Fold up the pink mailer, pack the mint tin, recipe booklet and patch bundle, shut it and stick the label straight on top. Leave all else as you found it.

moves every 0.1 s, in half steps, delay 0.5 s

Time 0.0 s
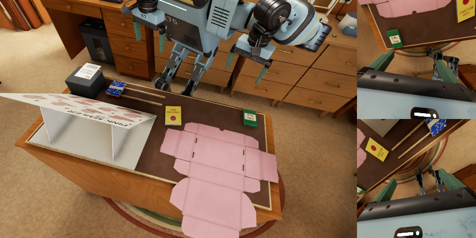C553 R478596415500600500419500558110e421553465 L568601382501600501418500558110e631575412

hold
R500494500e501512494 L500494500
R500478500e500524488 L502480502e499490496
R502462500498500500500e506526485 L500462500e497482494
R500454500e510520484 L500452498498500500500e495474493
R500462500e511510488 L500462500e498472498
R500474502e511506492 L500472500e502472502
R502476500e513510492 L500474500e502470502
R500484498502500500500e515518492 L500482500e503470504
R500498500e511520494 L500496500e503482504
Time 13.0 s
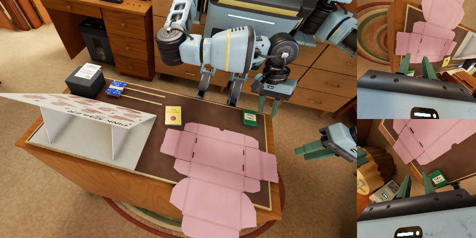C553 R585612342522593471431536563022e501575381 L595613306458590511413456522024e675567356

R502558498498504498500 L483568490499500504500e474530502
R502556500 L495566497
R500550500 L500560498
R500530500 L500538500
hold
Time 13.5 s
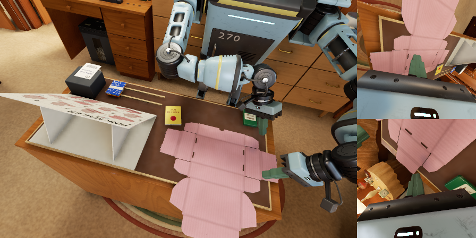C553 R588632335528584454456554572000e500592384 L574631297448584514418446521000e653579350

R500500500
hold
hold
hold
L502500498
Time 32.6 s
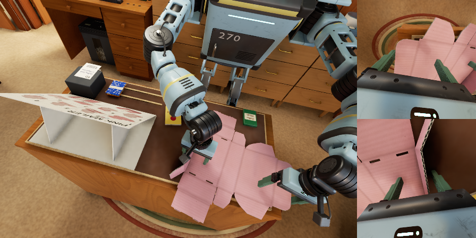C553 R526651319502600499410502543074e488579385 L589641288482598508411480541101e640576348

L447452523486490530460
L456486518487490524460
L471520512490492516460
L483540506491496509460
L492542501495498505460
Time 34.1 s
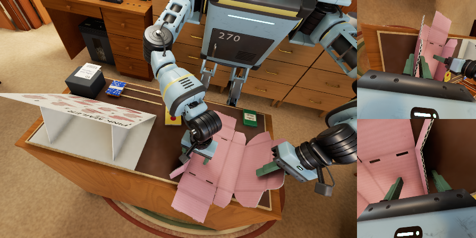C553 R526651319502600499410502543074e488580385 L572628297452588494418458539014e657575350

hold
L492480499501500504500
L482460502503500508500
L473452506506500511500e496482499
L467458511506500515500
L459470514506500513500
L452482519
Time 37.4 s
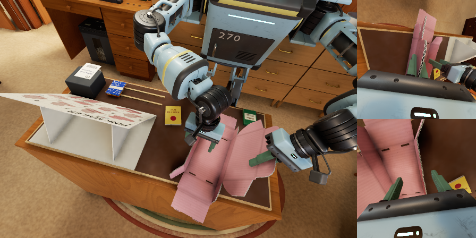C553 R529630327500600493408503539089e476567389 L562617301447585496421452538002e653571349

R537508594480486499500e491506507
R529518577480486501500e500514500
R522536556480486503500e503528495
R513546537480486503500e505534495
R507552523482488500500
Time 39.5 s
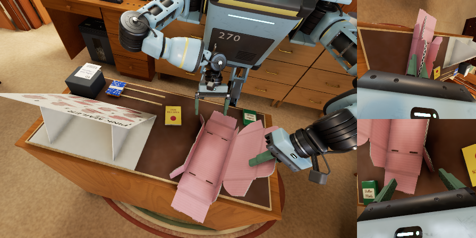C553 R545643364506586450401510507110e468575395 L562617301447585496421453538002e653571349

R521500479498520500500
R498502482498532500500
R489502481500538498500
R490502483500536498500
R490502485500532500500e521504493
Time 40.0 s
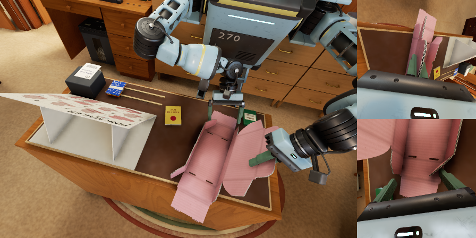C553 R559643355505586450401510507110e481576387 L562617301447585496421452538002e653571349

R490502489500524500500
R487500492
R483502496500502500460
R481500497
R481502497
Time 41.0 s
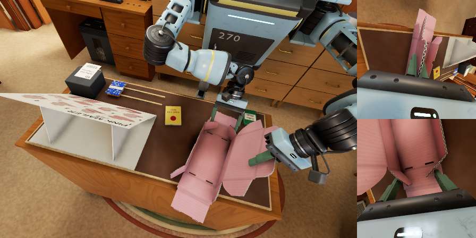C553 R555643350487586451410511543074e488579385 L561617301447585496421452538002e653572349

R486500470502500500500
R485500468506500497500
R483502466508500497505e490490503
R483502464509500495500e490490503
R485502468509500495500e492494503
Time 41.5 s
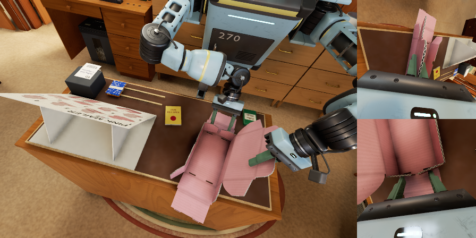C553 R552643346487586451410511543050e485579386 L561617301447585496421452538002e653571349

R491502481
R497502492502498500530
R497502496
R499502496500500500500
hold
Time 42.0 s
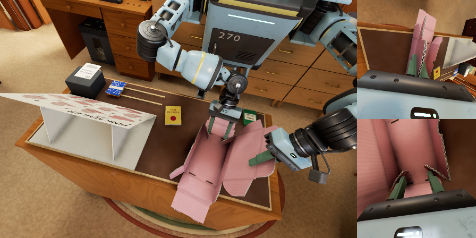C553 R548643339490589457411511544055e483577387 L561617301447585496420453538002e653571349

hold
hold
R500492502
R503470508504500497500
R506450513506500497490
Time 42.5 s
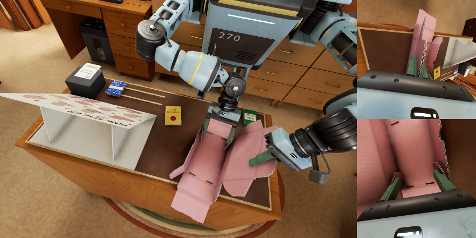C553 R547643337490590458410510543085e482577387 L562617301447585496420453538002e653571349

R508440515506500497485
R506450513506498497500e498466498
R503472506e496478501
R500494502502500500500
hold
hold
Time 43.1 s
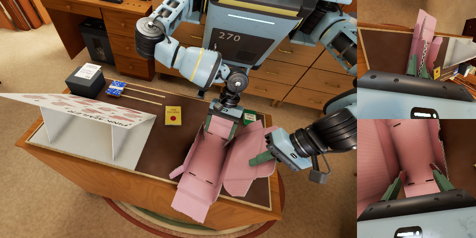C553 R548637339491591460411511543075e482574387 L562617301447585496420453538002e653571349

hold
hold
hold
hold
R497500496
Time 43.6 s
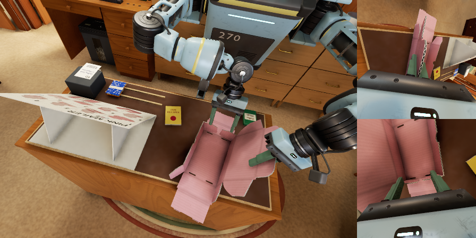C553 R549630341493592462410511543070e481570387 L561617301447585496420453538002e653571349

hold
hold
R500502498
hold
hold
R503500506503488506500
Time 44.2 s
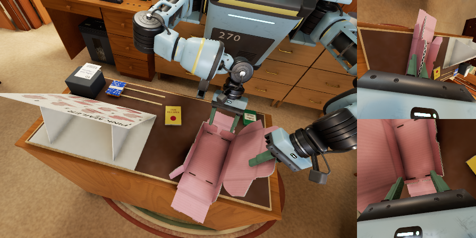C553 R549630341493592462410511543070e481570387 L561617301447585496420453538002e653571349

R506498515504472514460
R509496525507456519500
R512496531509446523500
R513494533509440525500e513470494
R513494535510438527500e513468494
R513494535510438527500e517472494
R513496535510438527500e519474493
R515494534510438527500e521476493
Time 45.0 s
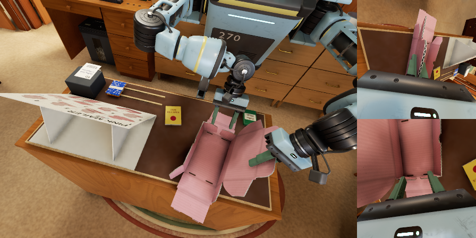C553 R550630344492593463403502526048e482568386 L561617301447585496421453538002e653571349

R513494535509440525500e522472495
R513496535509440525500
R513496535510440527500
R518504546508442527500
R524510555503448524495
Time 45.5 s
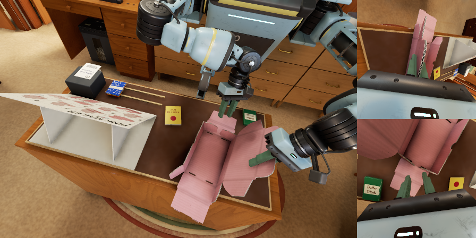C553 R554628354489593466408477469030e486561385 L561617301447585496421453538002e653571349

R529516567500468516500 L499512492503500494500
R532516572499488508500e559504486 L496506488507500491500
R528518559e551508489 L494500485509498491500
R520518542502500500500 L494498485511498490500
R511522525 L494498485511498490500
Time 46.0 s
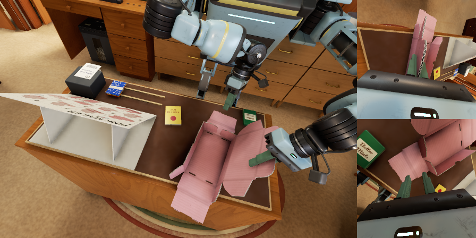C553 R558627364485593466446463424030e493555383 L561617301447585496421453538002e653571349

R503524510504500497500 L494498485511500492500
R502524502506500497500 L494498485511500492500
R500526500506500497500 L494498487511500492500
R497526492 L495500493
R492524483
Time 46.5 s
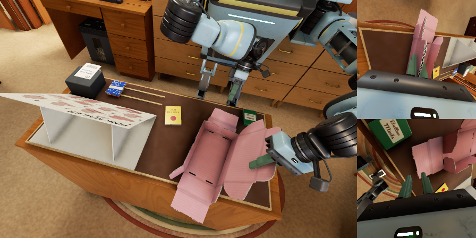C553 R566632381483591463461460417025e506557380 L560616298452587502418454535002e644569348

R488518473
R486510470
R486496472
R489484477
R491472481
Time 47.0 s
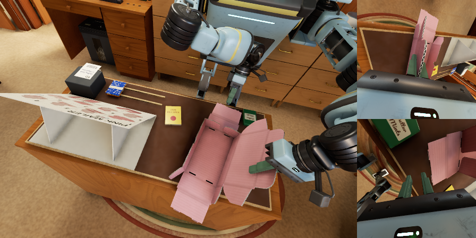C553 R566639381484593466460463416025e505562380 L559614295455589509416455531002e635568348

R494464483498500500500
R492458483496500503500e491464505
R491456479494500503511
R489470475489502506500 L505506509502500500500
R486492472479502509512 L508510517494500503500
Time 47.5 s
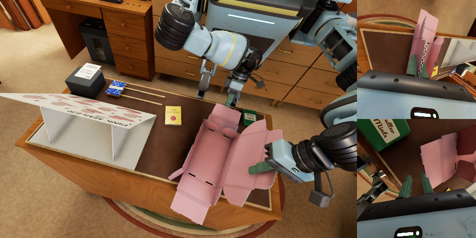C553 R563638374484593467460463416024e500560381 L559615294455589507416455532002e636568348

R485510466473500512500 L511514521490502503500
R484520460474498514511 L511514521490502503500
R480528456475500511500 L509518521492502503500e543504504
R478532457479500509500 L509524519492502503500
R477522453487500506500e504502499 L506522513496504501500
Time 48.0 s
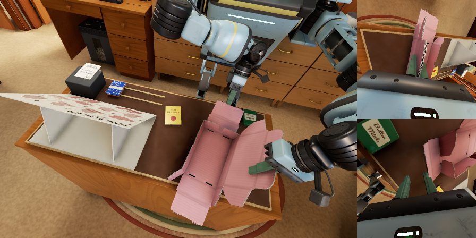C553 R560629369481590461461457419042e500553381 L559615295454589505417455532002e641569348

R477506451e490494503
R483500464 L499518506
hold
hold
hold
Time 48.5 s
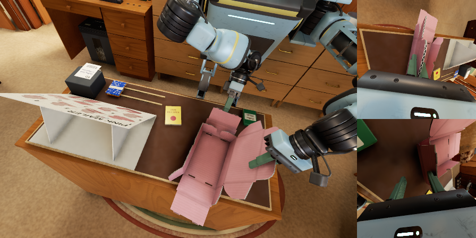C553 R556634360473578443466437430055e504555380 L561617300448586494419454537002e652570349

hold
hold
R500498500
R500498502
hold
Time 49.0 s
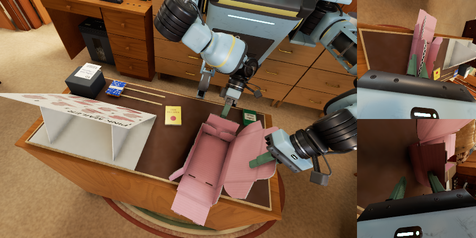C553 R553635353473576442467436431055e501555381 L562617300448585495420453537002e653570349

hold
R500500498
hold
R490500485 L495518509
R477500467500498500500 L489518512
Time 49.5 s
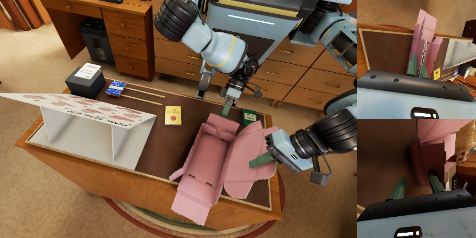C553 R553635353473577442467436431055e501554381 L562617300448585495420453537002e653570349

R472502457500496500500
R472502459 L495520509
R479506463
R484512470500500500476
R492520485e504504499
R500526502502500500483e512508496
R503530506e509520495
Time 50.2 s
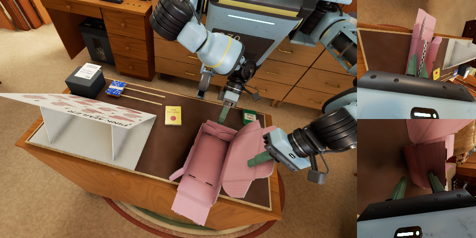C553 R549635347474577441469436430055e496554382 L560617300448585494420453537002e652570349

R500538502
R500524500
hold
R500512500502500500497
hold
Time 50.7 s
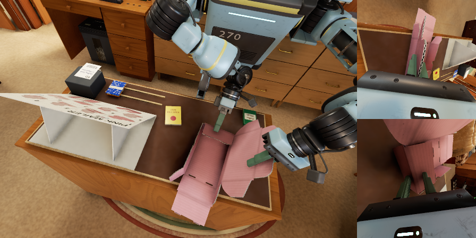C553 R547638343474576441469435430031e497556382 L560617301448585494420453537002e652570349

hold
R499516496504500497500
R499522494510500497504
R497522492523500491500
R497516492538500485500
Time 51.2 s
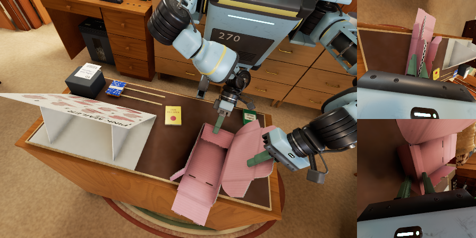C553 R547641343474576441469435431029e497558381 L560617301448585494420453537002e652571349

R495510493546502480500
R497508494546502480500
R497512494544500480500e477516507
R497516496542500480500e486524504
R497520496538500483500e494532501
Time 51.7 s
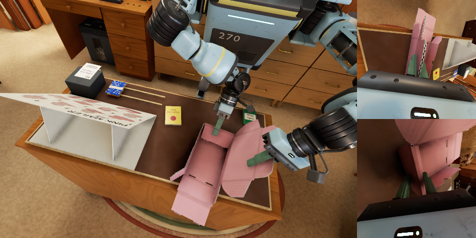C553 R547644342476581447467442426033e495559382 L560617301447585495420453537002e652571349

R500522498532500485500e502536498
R500516502519502491500
R503508506506502497474
R504506512500500500500
R503504510
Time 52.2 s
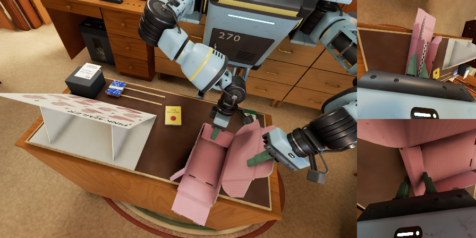C553 R546646341495599488460487409034e488564384 L560617301448585494420453537002e652570349

R503506508
hold
R499514496
R499522496500502500497
R497530496500502500504
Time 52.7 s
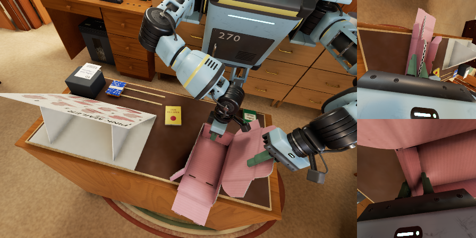C553 R547648343500600499459499409022e488566384 L560617301448585494420453537002e652570349

R497536496
R497544496 L499520504
R497546496
R495542497
hold
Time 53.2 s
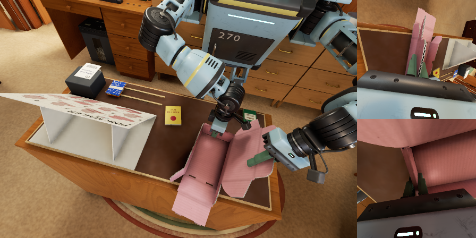C553 R548648344500600500460500409009e488567384 L560617301448585494420453537002e652570349

hold
hold
hold
hold
R496522499 L499516504
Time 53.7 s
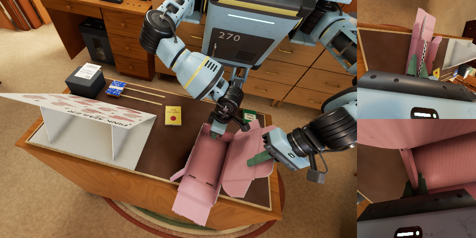C553 R548650344501600500460500408010e488569384 L560617301448585494420453537002e652570349

R498512500500500502523 L499514504499504496527
R498504502 L499512504
R498492502500500500500e500488500 L501506504
R498468498497500496500e487476506 L508484503
R500442500497500490508e471470512 L523458503500500498505
R500420502494500485500e462460517 L541430502
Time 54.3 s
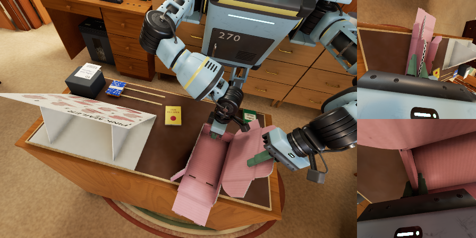C553 R548650344501600500460500408009e488569384 L560617301448585494420453537002e652570349

R492410503494500483500 L549416507
R463416511492500487500 L546410514500492498500
R430434522493500491540 L532420524501482492505
R409442527491500493540e409470569 L500446542502464484500e503438506
R399448530491502493540e410474577 L472474558503448475500
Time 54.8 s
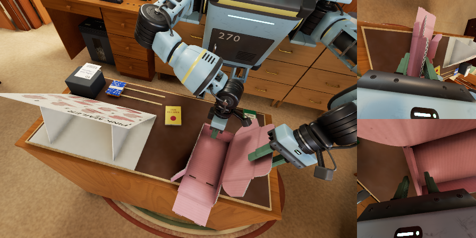C553 R547640344507600497460500408040e482562386 L565610302450586496419455538035e656566349

R397452532491502495540 L459490566504442473500
R399452530494500497527 L459490566504440473500
R403452528494500497500 L459490568504438473500
R405454527494500497500e442496591 L459490570504438471500
R419462525494500497500e456496579 L459492570504440473500e393454513
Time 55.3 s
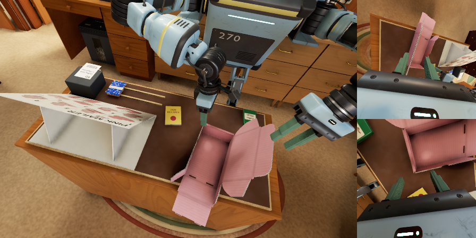C553 R532622349515598489460496409076e466555397 L570593309459590487410462521040e662556351

R436470519495500497500 L461498568505440475500e394462519
R467484509498500498500 L466532559503440479500
L470572549504442485500
R500502498 L476602534503450494500
L481614523500456500500e457554494
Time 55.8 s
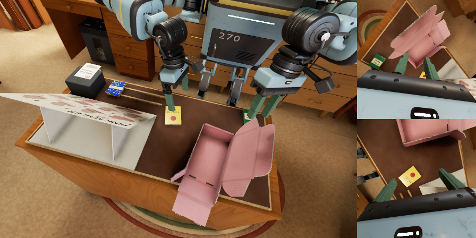C553 R504608357519596481459490409110e443552426 L558590329499597476408490462040e636538353

L482618519500458502500e461556495
L482614519500460502500e463558497
L484598516500468500500
L487578512500474500500
L493542507
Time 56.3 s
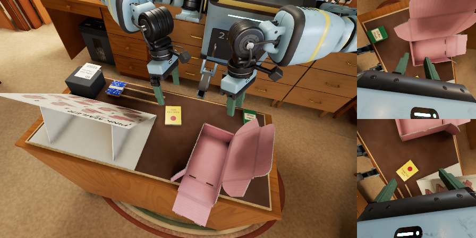C553 R500606359520596480459490409110e441552430 L551609341521596484437500423040e617544354

L499516504500496502500
hold
L500498498500500500500
hold
L500500500
